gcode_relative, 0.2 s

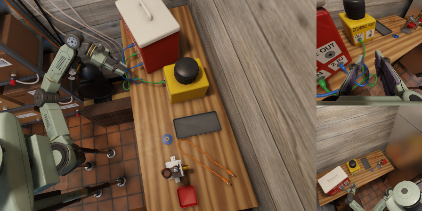R 635 291 1051, 54 -62 -57, -74 -67 3, 31. Base. Camera 659 -236 1767, 7 34 -94, 89 -44 -9

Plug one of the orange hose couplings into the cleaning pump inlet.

G91 G1 X15.7 Y-43.2 Z-8.2 A-0.7 B1.2 C-1.3 S30.6
